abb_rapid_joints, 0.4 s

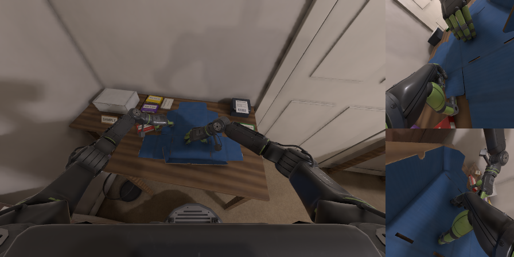R joints 46 25 -67 79 74 -51 -55, 487 -21 774, 19 1 -98, 0 100 1, 95, tips 12 -9 124, 18 101 125, 3 100 125, -12 102 122, -28 99 105. L joints 46 24 -45 46 94 -55 -87, 598 172 764, 21 -12 -97, -25 95 -18, 31, tips 16 -15 107, 16 -78 108, 6 -44 74, -10 -40 66, -21 -39 60. Torso joints 450. Base. Head 0 52. Camera 96 1 1412, 61 0 -79, 0 -100 0
T_ROB_R: MoveAbsJ [46.2,24.5,-66.7,79.0,73.9,-50.9,-54.8], vmax, fine, tool0;
T_ROB_R: g_MoveTo 95.0;
T_ROB_R: Set_thumb [12.2,-9.1,123.5];
T_ROB_R: Set_index [18.4,101.5,125.5];
T_ROB_R: Set_middle [3.0,100.4,124.7];
T_ROB_R: Set_ring [-12.4,101.8,121.6];
T_ROB_R: Set_little [-27.8,99.2,105.0];
T_ROB_L: MoveAbsJ [46.3,24.2,-45.2,45.8,94.1,-55.0,-87.5], vmax, fine, tool0;
T_ROB_L: g_MoveTo 31.3;
T_ROB_L: Set_thumb [15.9,-14.7,107.3];
T_ROB_L: Set_index [15.8,-78.4,107.9];
T_ROB_L: Set_middle [6.3,-43.6,74.4];
T_ROB_L: Set_ring [-9.7,-40.3,66.4];
T_ROB_L: Set_little [-21.2,-39.2,59.6];
Set_torso [450.2];
Set_base [0.0,0.0,0.0];
Set_head [-0.1,52.1];

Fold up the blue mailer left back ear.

T_ROB_R: MoveAbsJ [45.5,24.0,-67.2,77.1,74.3,-50.9,-56.4], vmax, fine, tool0;
T_ROB_R: g_MoveTo 92.4;
T_ROB_R: Set_thumb [15.4,-6.8,124.3];
T_ROB_R: Set_index [20.9,100.4,126.2];
T_ROB_R: Set_middle [3.9,99.8,125.3];
T_ROB_R: Set_ring [-12.5,101.6,121.7];
T_ROB_R: Set_little [-28.1,100.6,104.2];
T_ROB_L: MoveAbsJ [46.6,23.9,-44.5,43.9,94.7,-55.6,-89.3], vmax, fine, tool0;
T_ROB_L: g_MoveTo 30.8;
T_ROB_L: Set_thumb [14.9,-14.8,107.3];
T_ROB_L: Set_index [16.1,-78.6,107.6];
T_ROB_L: Set_middle [6.3,-43.6,73.9];
T_ROB_L: Set_ring [-9.7,-40.3,66.5];
T_ROB_L: Set_little [-21.0,-39.3,58.8];
Set_base [0.0,-0.1,0.0];
